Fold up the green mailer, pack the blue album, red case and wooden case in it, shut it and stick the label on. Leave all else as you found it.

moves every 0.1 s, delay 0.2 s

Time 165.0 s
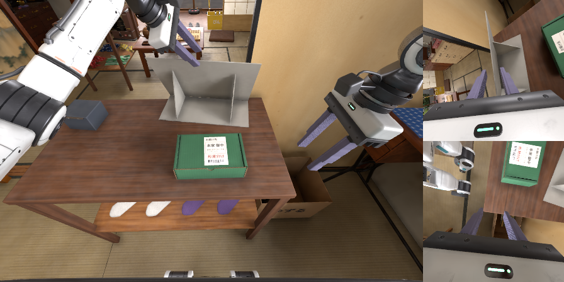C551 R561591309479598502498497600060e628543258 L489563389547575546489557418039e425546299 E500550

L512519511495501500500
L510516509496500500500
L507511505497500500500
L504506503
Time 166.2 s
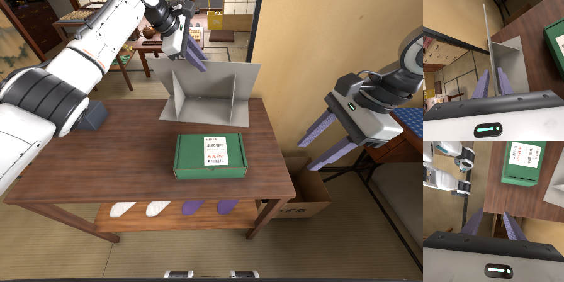C551 R561591309479598502498497600060e628543258 L494572394548579539489550414014e436543301 E500550

hold
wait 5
L500496500
L500492499
L501486493505500501500
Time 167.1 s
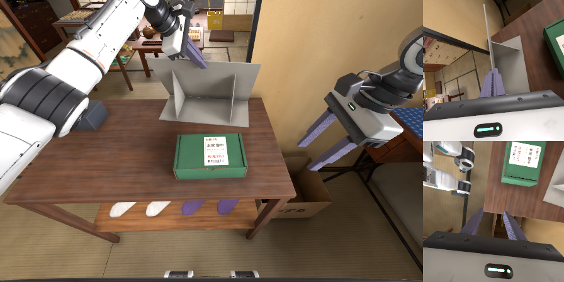C551 R561591309479598502498497600060e628543258 L494572394548579539489550414002e436543301 E500550

L500482486511500502500e467518495
L500480480513502502500
L501477473513506502500
L502474467514509503500
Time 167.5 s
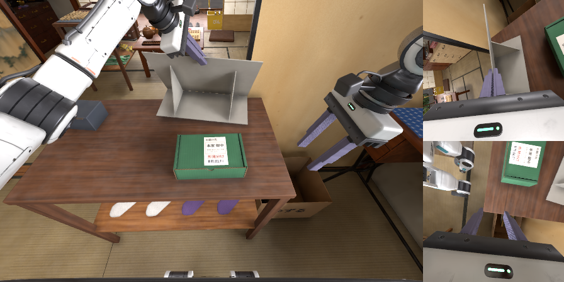C551 R561591309479598502498497600060e628543258 L494567390545576547488558419002e429546300 E500550

L500472464514511504500
L499473463513513504500
L499474464513514503500
L499475464512515503500
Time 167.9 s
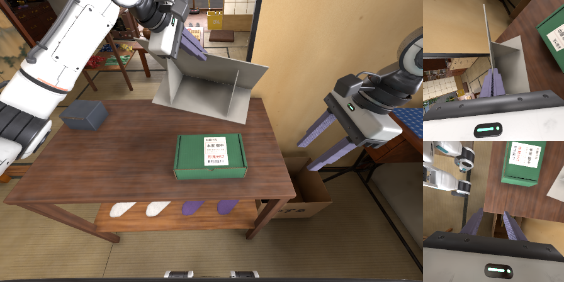C551 R561591309479598502498497600060e628543258 L494556375549567556474572435002e416552296 E500550

L498475464511515504500
L498476465511516504500e481495492
L498476466511516504500e480495491
L496477467510516504500
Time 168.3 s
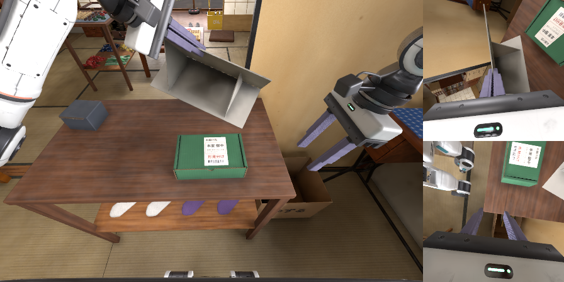C551 R561591309479598502498497600060e628543258 L494545357559560554456580459002e404552291 E500550

L495477467509516504500
L495479468509516504500
L495480469509516504500
L494481470509516504500
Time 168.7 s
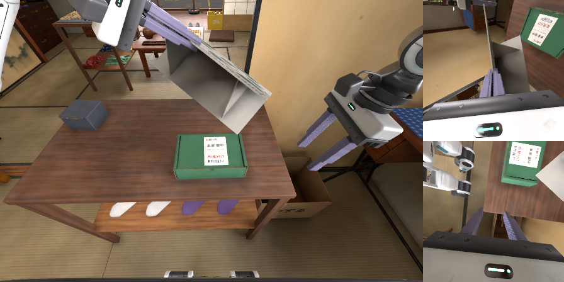C551 R561591309479598502498497600060e628543258 L492537344566558547444580479002e399550289 E500550

L493482471509516504500
L492483472508516504500
L492484472507516504500
L491485473507516504500
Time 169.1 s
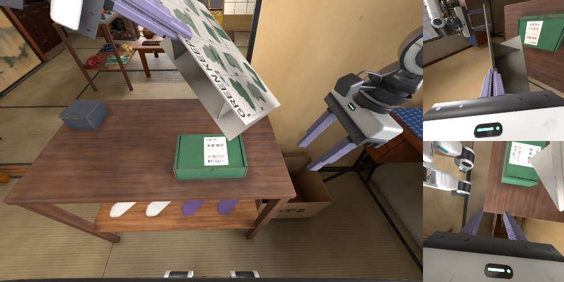C551 R561591309479598502498497600060e628543258 L489529331573558536437577503002e395547287 E500550

L490487475507516504500
L489488476507516504500
L489489477507516505500
L488489478506516505500
